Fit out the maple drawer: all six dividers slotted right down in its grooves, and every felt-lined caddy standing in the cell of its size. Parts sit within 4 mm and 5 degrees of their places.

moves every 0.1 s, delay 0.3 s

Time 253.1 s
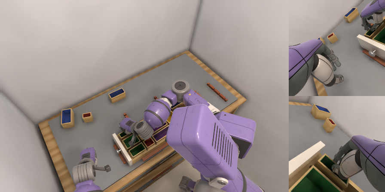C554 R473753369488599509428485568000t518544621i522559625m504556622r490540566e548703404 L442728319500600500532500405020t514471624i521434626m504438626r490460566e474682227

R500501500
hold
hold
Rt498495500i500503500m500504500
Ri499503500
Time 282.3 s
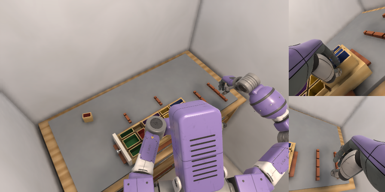C554 R607708408500600500491500600016t514534624i521567625m504562625r490540566e654684328 L571749389484596524536528411000t517455621i522441625m504444623r490460566e513702349

L500506500
L500506500499500500500e499507499
L500506500e499508499
L499506500e499508499
L500505500e499508498
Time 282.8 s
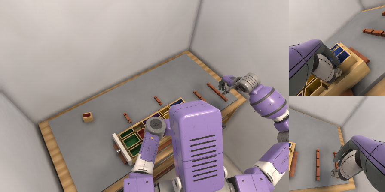C554 R607708408500600500491500600016t514534624i521567625m504562625r490540566e654684328 L571752389485596524536528411000t517455621i522441625m504444623r490460566e512705349

L500504500
hold
hold
hold
Lt498506500i500497500m500496500
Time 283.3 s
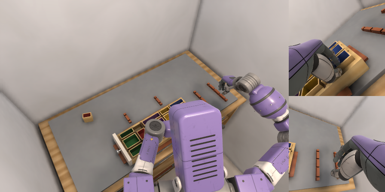C554 R607708408500600500491500600016t514534624i521567625m504562625r490540566e654684328 L571754389485596523536527411000t517455620i522441625m504444623r490460566e512708348

Lt499505500i499497500m501496500
Lt500505499i499496500m501496500
Lt500507500i499497500m501496500
Lt500509501i500497500m500496500
Lt499512503i501497500m499496500
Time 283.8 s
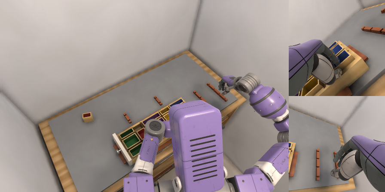C554 R607708408500600500491500600016t514534624i521567625m504562625r490540566e654684328 L571755389485596523536527411004t517458619i522437625m505440623r490460566e512708348

Lt500510503i501497500
Lt501506503i501497500
Lt501503503
Lt502501503
Lt502500503
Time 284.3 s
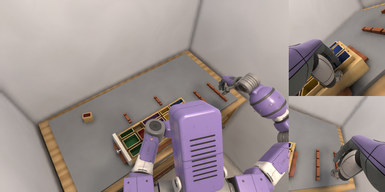C554 R607708408500600500491500600016t514534624i521567625m504562625r490540566e654684328 L571754389485596524536527411015t517463619i522432625m504435623r490460566e512708348

Lt502500502
L500502501t498508503i501500500m502498502
L499495502500500500500i501502501m502500503
L497486502
L485476502499501499500i500504500m500504500
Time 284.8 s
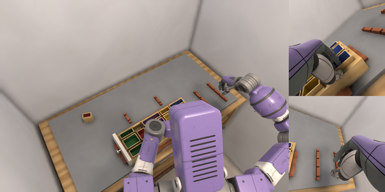C554 R607708408500600500491500600016t514534624i521567625m504562625r490540566e654684328 L571754388485596523536527411013t517461622i523432625m505434623r490460566e512708348

L469472502499502499500t499500500i500501499m500501499
L448479504498503499500t500494499i500503499m500503499r500500499e444487507
L433488506497503499500t499500500i500500501m500501500r500500501e428490502
L425494507496503498500t500495499i500503500m500503499r500500499e420493494
L422496506496504498500t501490497i499506499m500506498r500500497e417495484
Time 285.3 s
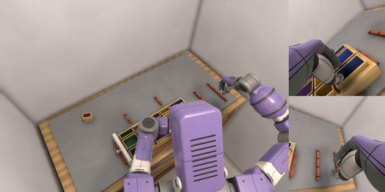C554 R607708408500600500491500600016t514534624i521567625m504562625r490540566e654684328 L559744390487597522534525409016t515467624i524435625m506436625r490460566e498703351

L424497505497504498500t500503501i500501500m500500501r500500501e422494476
L424498506497504499500r500500502e425493468
L424498507496504499500r500500502e431493461
L424497507496504498500e437492455
L422498506496504498500e444494451
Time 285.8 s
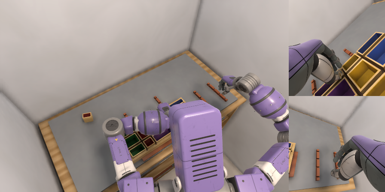C554 R607708408500600500491500600016t514534624i521567625m504562625r490540566e654684328 L521742393492598518528519406013t515466624i523438625m506438625r490460566e458700342

L423497505496504499500t500501500e452493450
L422497506496504499500e460493450
L423497506497504498500e469492454
L425497506497504498500e477493460
L423498506497504499500e482493465
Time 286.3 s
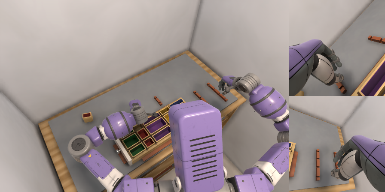C554 R607708408500600500491500600016t514534624i521567625m504562625r490540566e654684328 L482741396496599511521511403017t515469624i524437625m506438626r490460566e430696318

L425497507497504499500
L423498506496504499500
L423498506496504499500
L425502506497504500500
L433509505497504500500
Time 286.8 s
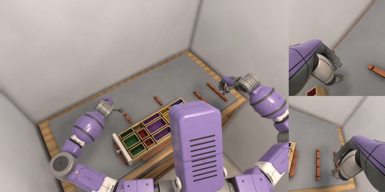C554 R607708408500600500491500600016t514534624i521567625m504562625r490540566e654684328 L443739400499600505514505401017t515469624i524437625m506438626r490460566e422693302

L447518504498503500500
L466522503499502500500
L483521502499501501500
L494513500
hold
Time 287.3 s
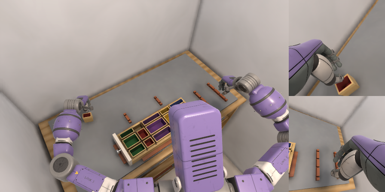C554 R607708408500600500491500600016t514534624i521567625m504562625r490540566e654684328 L413745402501600500509500400017t515469624i524437625m506438626r490460566e423696304

hold
hold
L501503500
L501507499
L501512499
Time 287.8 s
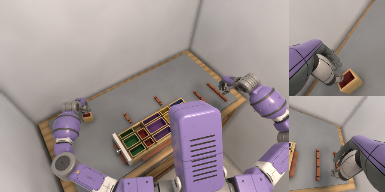C554 R607708408500600500491500600016t514534624i521567625m504562625r490540566e654684328 L411748402500600500508500400017t515469624i524437625m506438626r490460566e423697305

L500514499e500500500
L500513499
L500510500501500500500
L500508500
L500503500
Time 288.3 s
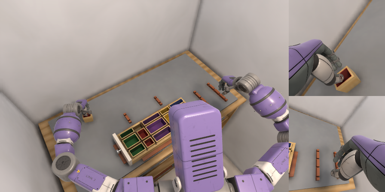C554 R607708408500600500491500600016t514534624i521567625m504562625r490540566e654684328 L412753402500600500508500400017t515469624i524437625m506438626r490460566e423697305

hold
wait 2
Lt500494500i498503500m498504500
Lt502484496i498507498m499507497
Lt503484495i499507498m499507497
Lt503484494i499507497m500507496
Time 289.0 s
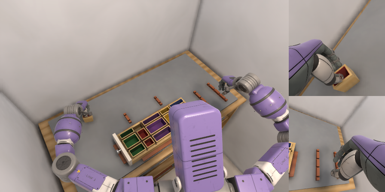C554 R607708408500600500491500600016t514534624i521567625m504562625r490540566e654684328 L412755402500600500508500400016t515469624i523437625m506438626r490460566e423698304

Lt503484492i499507497m499507496
Lt502483492
Lm500507496
Lt501484492
hold
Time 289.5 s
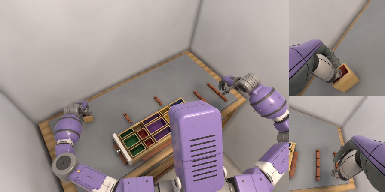C554 R607708408500600500491500600016t514534624i521567625m504562625r490540566e654684328 L412755402500600500508500400000t517456621i521441624m504444623r490460566e423698304

hold
L500492500
L501483500
L504470499
L510463497500499500500
